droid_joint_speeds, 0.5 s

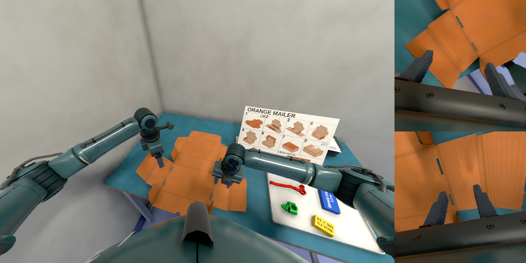R joints 52 36 -79 105 58 -81 84, 394 -111 69, 3 8 -100, -28 -96 -8, 45. L joints 54 35 -59 95 61 -100 -12, 475 175 154, 0 0 -100, -89 -46 0, 90. Torso joints 454. Base. Head 0 42. Camera 113 0 629, 74 0 -67, 0 -100 0

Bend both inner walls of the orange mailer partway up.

[-0.10, 0.57, 0.07, 0.30, 0.12, 0.29, -0.24, 0.59, 0.00, -0.15, -0.32, -0.10, -0.07, 0.25, -0.90, 0.18, 0.003, 0.000, 0.000, 0.000, 0.00, 0.00]
